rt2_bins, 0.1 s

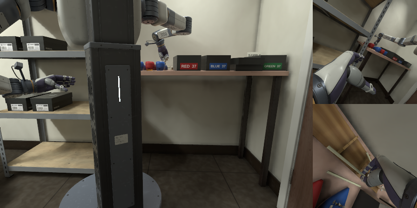R 537 -607 868, -41 -13 -90, 80 -54 -28, 0, tips 15 38 124, 16 55 125, 6 44 70, -10 40 62, -21 40 56. L 238 123 764, -30 -93 -23, -87 36 -34, 96, tips 15 12 123, 21 -106 124, 4 -106 125, -13 -107 122, -28 -104 102. Base. Camera -727 171 854, 85 -47 -21, -49 -87 0

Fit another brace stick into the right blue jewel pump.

0 121 142 133 132 121 149 255 128 128 128 128 128 128 128 128 127 128 128 127 127 127 127 128 128 128 128 128 128 0 128 128 128 128 128 128 128 128 128 128 128 128 128 128 128 128 128 128
